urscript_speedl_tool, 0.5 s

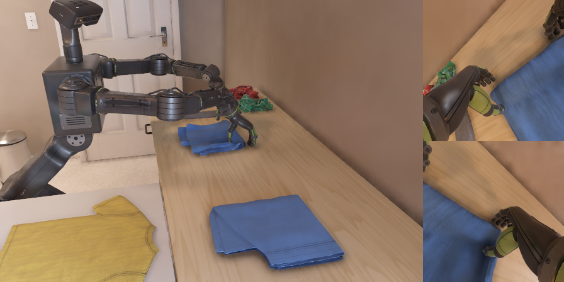R 109 624 1370, -11 99 -2, 98 11 19, 65, tips 15 7 124, 21 87 125, 4 87 125, -13 87 121, -28 89 109. L 60 596 1571, -18 98 -2, -97 -18 -15, 65, tips 15 -7 124, 21 -87 126, 4 -87 125, -12 -87 122, -27 -88 109. Base. Camera 1423, -1 41 91, 100 2 0

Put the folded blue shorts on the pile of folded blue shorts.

speedl(in_tool([0.001, 0.000, 0.000, 0.00, 0.00, 0.00]), a=5) # right
rq_move(79) # right
set_thumb([0.000, 0.001, 0.002]) # right
set_index([0.002, 0.001, 0.002]) # right
set_middle([0.000, 0.000, 0.000]) # right
set_ring([0.000, 0.000, 0.000]) # right
set_little([0.000, 0.000, 0.000]) # right
speedl(in_tool([0.001, -0.005, 0.032, 0.10, 0.01, -0.10]), a=5) # left
rq_move(83) # left
set_thumb([0.000, 0.000, 0.000]) # left
set_index([0.000, 0.000, 0.000]) # left
set_middle([0.000, 0.000, 0.000]) # left
set_ring([0.000, 0.000, 0.000]) # left
set_little([0.000, 0.000, 0.000]) # left
set_base([0.000, 0.000, 0.000])
